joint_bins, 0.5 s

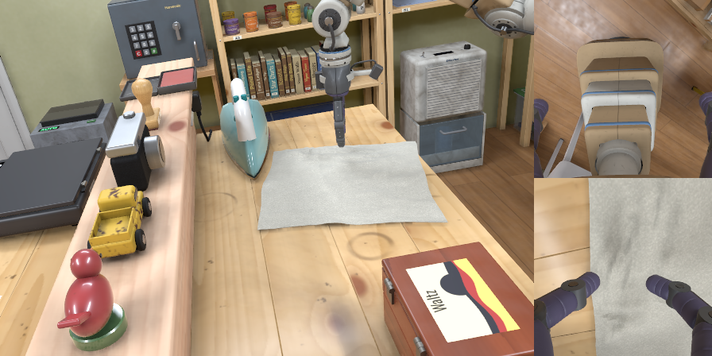R joints -33 133 29 92 -74 33 85, 386 -469 47, 0 0 -100, 81 59 0, 39, tips 0 -28 146, 0 28 146. L joints 125 -13 -90 92 -81 31 -72, 283 -24 61, 0 0 -100, 0 -100 0, 126, tips 0 75 146, 0 -74 147. Torso joints 409. Camera 1129 125 474, -58 -66 -47, -69 71 -14

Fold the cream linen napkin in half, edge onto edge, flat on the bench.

122 126 128 130 133 124 131 80 128 128 128 128 128 128 128 128 128 128 128 128 128 255 128 128 128 128 128 128 128
